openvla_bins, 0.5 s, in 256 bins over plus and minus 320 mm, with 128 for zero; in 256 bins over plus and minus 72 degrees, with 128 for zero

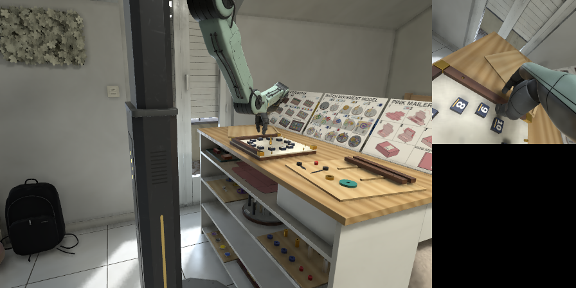R 258 -77 1487, -3 97 26, -34 -25 91, 18, tips 19 31 149, 20 83 150, 8 52 88, -13 49 79. Base. Camera 371, 0 -97 -25

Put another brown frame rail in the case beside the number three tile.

153 124 88 127 157 134 30 128 128 128 128 127 128 128 128 128 128 128 128 128 128 128
